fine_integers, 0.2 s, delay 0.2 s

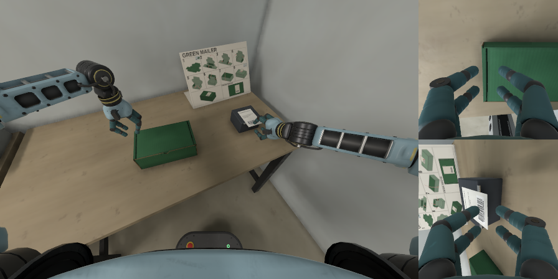R 575 -234 92, 73 28 -62, -58 -22 -79, 24, tips 19 -21 130, 19 19 130, -19 20 130, -19 -20 130. L 508 315 145, -2 -1 -100, 29 -96 0, 29, tips 19 23 131, 19 -22 131, -19 -23 131, -19 22 131. Base. Head 0 52. Camera 129 0 565, 61 0 -79, 0 -100 0
57523,-23392,9173,-19068,13218,-6380,2356,1857,-2064,13013,1857,1913,13018,-1857,2025,13003,-1857,-2013,13016,50812,31544,14519,31023,4519,-326,2884,1904,2262,13149,1857,-2242,13127,-1857,-2260,13077,-1857,2233,13095,0,0,0,-16,9072

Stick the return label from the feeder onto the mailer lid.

60287,-22073,7910,-19031,13172,-6440,1457,1857,-1614,13130,1857,1558,13127,-1857,1645,13106,-1857,-1633,13119,50808,31551,14514,31021,4517,-330,2886,1902,2258,13152,1857,-2297,13044,-1857,-2268,13071,-1857,2243,13090,4,1,-4,-17,9068
